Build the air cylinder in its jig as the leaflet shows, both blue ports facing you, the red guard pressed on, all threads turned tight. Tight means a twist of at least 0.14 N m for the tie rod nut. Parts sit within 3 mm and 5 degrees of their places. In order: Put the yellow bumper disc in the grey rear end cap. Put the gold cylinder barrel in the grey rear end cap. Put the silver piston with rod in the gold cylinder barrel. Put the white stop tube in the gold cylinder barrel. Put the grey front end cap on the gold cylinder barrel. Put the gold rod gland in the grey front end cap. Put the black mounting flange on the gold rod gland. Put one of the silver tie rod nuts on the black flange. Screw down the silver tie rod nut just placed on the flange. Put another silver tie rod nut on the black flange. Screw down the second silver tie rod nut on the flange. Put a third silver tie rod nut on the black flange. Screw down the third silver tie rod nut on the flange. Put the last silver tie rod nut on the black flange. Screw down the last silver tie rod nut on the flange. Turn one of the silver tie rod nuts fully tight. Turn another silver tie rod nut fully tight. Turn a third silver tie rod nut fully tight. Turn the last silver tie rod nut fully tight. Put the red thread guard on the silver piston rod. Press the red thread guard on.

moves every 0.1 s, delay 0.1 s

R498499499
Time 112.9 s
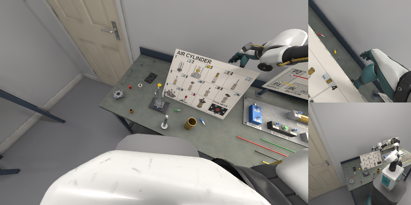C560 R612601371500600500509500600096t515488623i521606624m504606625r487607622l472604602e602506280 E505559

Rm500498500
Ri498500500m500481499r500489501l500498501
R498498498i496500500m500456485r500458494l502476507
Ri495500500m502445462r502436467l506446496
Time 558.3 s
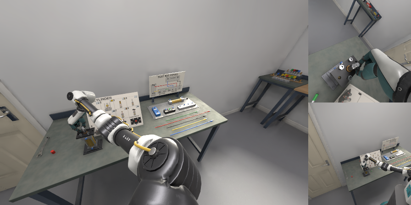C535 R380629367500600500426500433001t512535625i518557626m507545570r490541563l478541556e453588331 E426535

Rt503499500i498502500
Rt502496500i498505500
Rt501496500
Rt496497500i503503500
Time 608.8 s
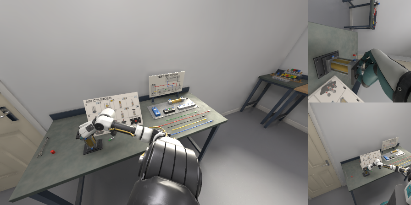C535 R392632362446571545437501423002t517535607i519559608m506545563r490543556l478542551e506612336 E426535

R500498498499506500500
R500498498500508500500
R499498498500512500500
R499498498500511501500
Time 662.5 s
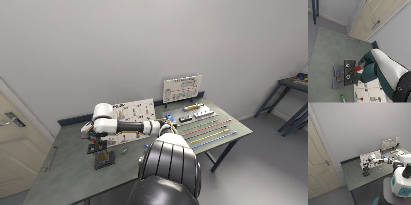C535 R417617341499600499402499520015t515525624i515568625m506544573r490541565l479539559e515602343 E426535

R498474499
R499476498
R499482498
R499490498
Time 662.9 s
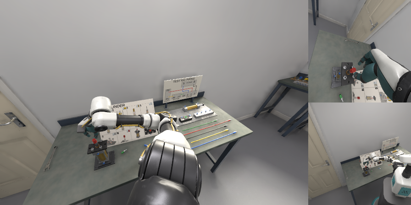C535 R417608341499600499402499520015t515525624i515568625m506543574r490540566l479539559e514593349 E426535

hold
hold
R498499498
hold
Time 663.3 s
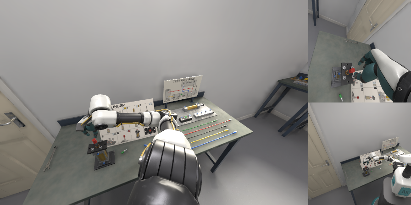C535 R417607341499600499402499520015t515525624i515568625m506543574r490540566l479539559e514592350 E426535

hold
Rt505502500i500504501m500500501
Rt527513498i499522500m499500514r500499505l500500501
Rt547533486i503547492m497529546r498509535l500499513
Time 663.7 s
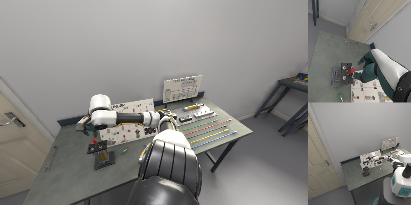C535 R417607341499600499402499520015t523528625i515574626m506543577r490540567l479539559e514592350 E426535

Rt546551469i507562478m495582544r494551554l493521540
Rt522560457i510549476m498602515r493595532l483563538
Rt495550460i508525483m501577486r494595497l478580512
Rt485529478i505509493r498558477l485561488
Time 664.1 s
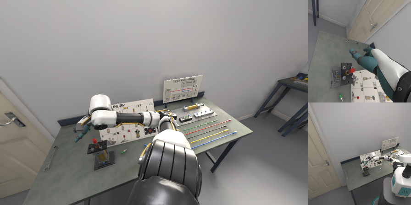C535 R417607341499600499402499520031t568592582i524637604m503640614r483625614l463594603e514592350 E426535

Rt491509494i501499502m501507494
Rt497494506i495477517m500481512r500495503l500505496
Rt495479512i491444527m499433515r502451521l503479513
Rt485466512i492423519m501404483r506409502l511442512
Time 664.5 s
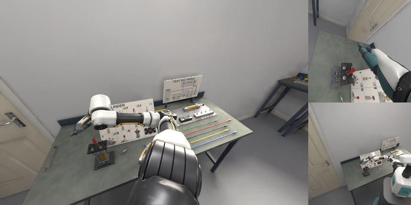C535 R417607341499600499402499520017t557599580i522626613m504636616r482638604l458619589e514592350 E426535

Rt472456502i498433505m502422456r507411463l518424481
Rt472462494i501461497m502463454r505447451l515443461
Rt480477494i501485497m501492477l510478461
Rt491489496m501499492
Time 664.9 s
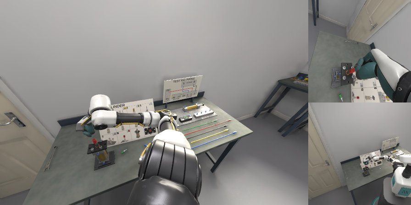C535 R417607341499600499402499520000t529552584i517552626m506544579r490540575l476539571e514592350 E426535

Ri500495499r500500494l501500493
R498499498500502501500t498498499i500497499r500500495
R499499498500504502500t498498499
R499501498500507504500t498499499i500499500
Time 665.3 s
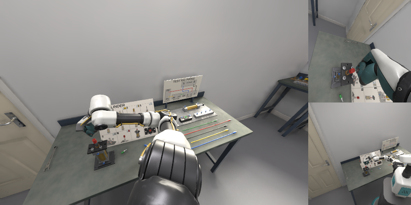C535 R417608340498600499402498522000t523545581i517548625m506544574r490540567l478538560e514592350 E426535

R500501498501512506500i500499500
R501503497501516507500
R501503497501518508500
R500504497502518509500i500501500
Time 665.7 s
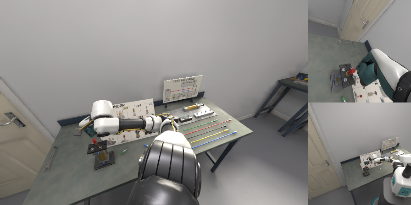C535 R417609340490599501408490538000t521545580i517547624m506544574r490540566l478538559e516596347 E426535

R500504497503518509500
R500504497503519508500
R501504496503519507500i500499500
R501504496504518507500i500498500
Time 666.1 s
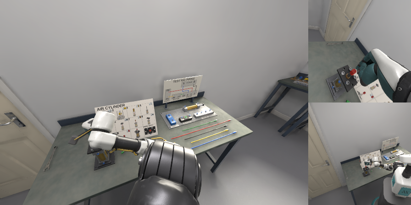C535 R418610340478597507422478559000t521545580i517548624m506544574r490540566l478538559e508620326 E426535

R501504497505517507500i500499500
R501503498505515505500i500501500
R501502498504511503500
R500501498502507502500
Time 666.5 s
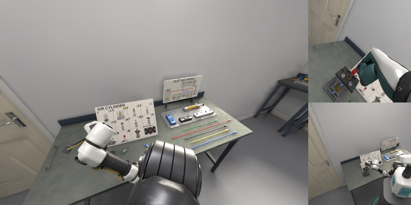C535 R418612340473594519441468574000t521544580i518546624m506544574r490540566l478538559e495634296 E426535

R500500498501503501500
Ri500502501
hold
hold
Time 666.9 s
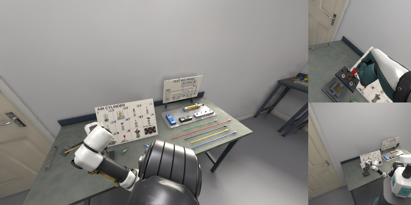C535 R418613340472594520443467575000t521544580i518547624m506544574r490540566l478538559e495634292 E426535

hold
hold
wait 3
R500498500
hold
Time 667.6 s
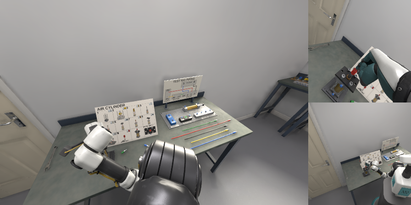C535 R418612340472594520443467575000t521544580i518548625m506544574r490540566l478538559e495634292 E426535

hold
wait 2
R499501499
R500503499
R500505499
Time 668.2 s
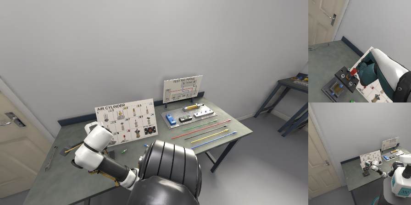C535 R418613340472594520443467575000t521544580i518548625m506544574r490540566l478538559e495634293 E426535

R500505499
R499505498
R499505498
R500507498
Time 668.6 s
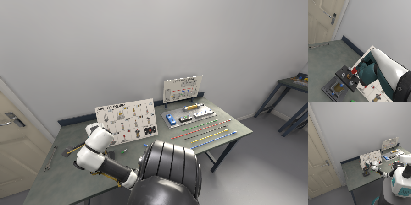C535 R418615341472594520443467575000t521544580i518548625m506544574r490540566l478538559e497635293 E426535

R499509499
R499511499i500498499
R499513499i500497499
R499514500
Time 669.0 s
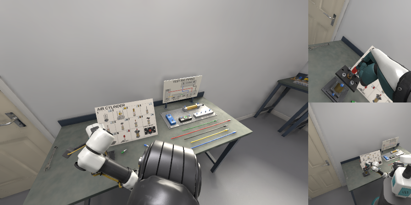C534 R418615341471593521443465575000t521544580i517550625m506544574r490540566l478538559e499635293 E426535

R498516500i500497499
R498519500i500497499
R498521500
R498500501500500500500i500495499
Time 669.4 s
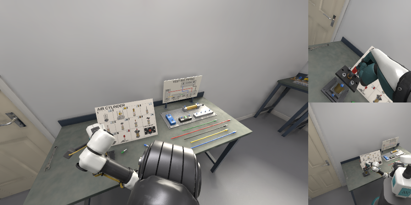C534 R418615341469593522444464574000t521545580i517550625m506544574r490540566l478538559e500635293 E426535

hold
hold
Ri500497499
hold
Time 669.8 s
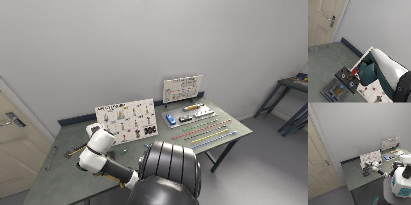C535 R418615341469592523444463574000t521545580i517546624m506544574r490540566l478538559e501635293 E426535

Ri500499500
hold
R499498499
R499493499i500499500
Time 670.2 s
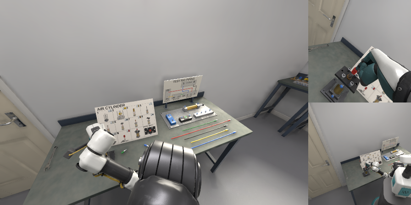C535 R418615341469592522444463574000t521544580i517546624m506544574r490540566l478538559e500635293 E426535

R499487498
R499483498i500501500
R499483498i500502501
R499484498
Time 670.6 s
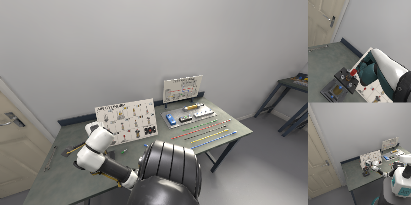C535 R418611341469593522444464574000t521544580i518546624m506544574r490540566l478538559e495634293 E426535

R500488499
hold
hold
hold
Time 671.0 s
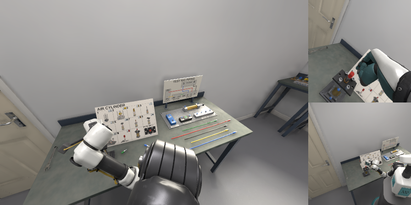C535 R418607341469593522444464574000t521545580i518548625m506544574r490540566l478538559e493634295 E426535

R500496503500501499500
R502493509500503499500
R505487520501506498500
R508483530501508498500
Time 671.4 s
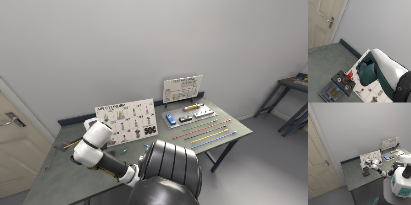C535 R419606343471593523445464575000t521545580i518548625m506544574r490540566l478538559e493633299 E426535

R510478538501510497500
R511475543501511497500
R512473545502513496500
R512473545502513496500
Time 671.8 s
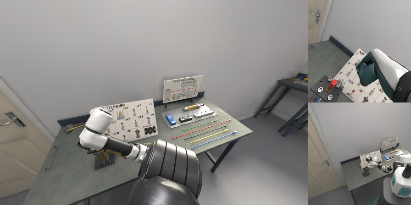C535 R423598360478594528455465582000t521545580i518548625m506544574r490540566l478538559e500617330 E426535

R510475540501512497500
R509477535501510497500
R506483525501507498500
R503489515501504499500
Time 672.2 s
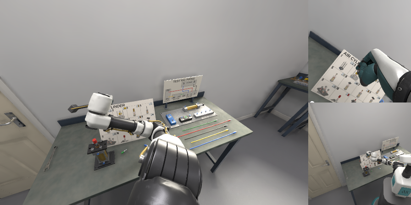C535 R428590374486594531465466587000t521545580i518548625m506544574r490540566l478538559e505603343 E426535

R500494506500502499500
hold
hold
hold
